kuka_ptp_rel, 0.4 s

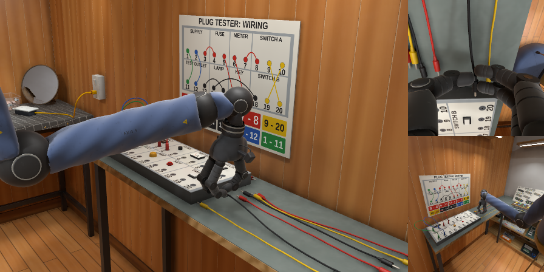R joints 23 0 0 80 23 -109 151, 816 -246 48, -8 13 -99, -99 -13 6, 1, tips 0 -14 159, 15 6 160, -15 13 160. Torso joints 929. Base. Camera 244 -1148 546, 47 83 -30, 87 -49 1

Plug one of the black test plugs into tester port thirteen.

PTP_REL {A1 0.53, A2 -0.14, A3 -0.99, A4 2.18, A5 -3.49, A6 -2.40, A7 2.35}
GRIP(0.0)
